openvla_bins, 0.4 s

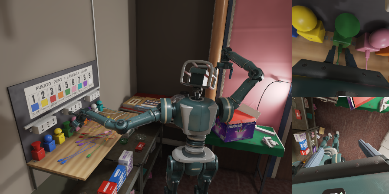R 623 -159 1603, 0 94 35, 100 -1 4, 110. L -556 251 1509, -57 68 45, 30 -33 89, 30. Base. Camera 827, 0 -94 -35

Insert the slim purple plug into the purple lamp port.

128 128 128 128 128 128 255 140 116 118 127 124 128 69 128 128 128
